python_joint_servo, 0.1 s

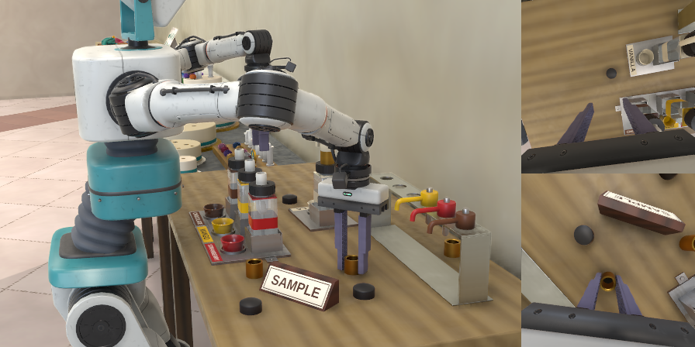R joints 105 57 -123 106 -88 69 2, 437 -305 836, 0 0 -100, -70 71 0, 33. L joints 96 54 -82 121 100 -99 -112, 378 211 980, 0 -1 -100, 0 -100 1, 69. Torso joints 341. Base. Camera -25 -1520 1364, 22 94 -25, 97 -23 -3
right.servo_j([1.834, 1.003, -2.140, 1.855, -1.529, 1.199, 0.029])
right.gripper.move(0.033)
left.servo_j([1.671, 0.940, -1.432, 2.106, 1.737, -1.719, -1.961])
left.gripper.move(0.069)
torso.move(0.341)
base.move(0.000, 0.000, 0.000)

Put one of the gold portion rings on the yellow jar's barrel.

right.servo_j([1.834, 1.002, -2.140, 1.854, -1.529, 1.199, 0.029])
right.gripper.move(0.023)
left.servo_j([1.624, 1.071, -1.452, 2.148, 1.684, -1.695, -1.960])
